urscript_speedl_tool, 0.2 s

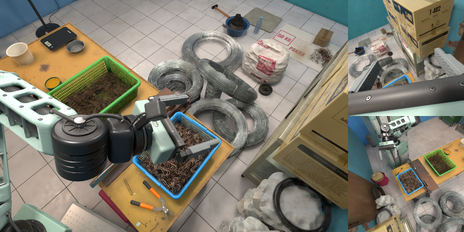R 42 370 209, 81 40 42, 47 -1 -88, 110. Camera 996, -1 86 51, 100 1 0

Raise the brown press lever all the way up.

speedl(in_tool([-0.154, -0.202, 0.196, -0.49, -0.03, -0.23]), a=5)
rq_move(0)
